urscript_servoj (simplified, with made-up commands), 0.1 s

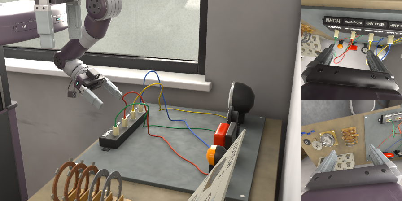R joints 9 5 20 119 0 35 -9, 356 -236 394, 0 0 -100, 0 100 0, 94. L joints -13 73 73 85 0 -110 0, 265 142 115, 83 -19 -52, 22 97 0, 94. Torso joints 942. Base. Camera 801 -902 531, -33 88 -34, 94 34 -1
right: servoj([0.1574, 0.0960, 0.3514, 2.0814, -0.0002, 0.6140, -0.1573])
right: rq_move(0)
left: servoj([-0.2264, 1.2778, 1.2822, 1.4845, 0.0039, -1.9236, -0.0013])
left: rq_move(1)
set_torso([0.942])
set_base([0.000, 0.000, 0.0000])

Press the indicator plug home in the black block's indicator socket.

halt
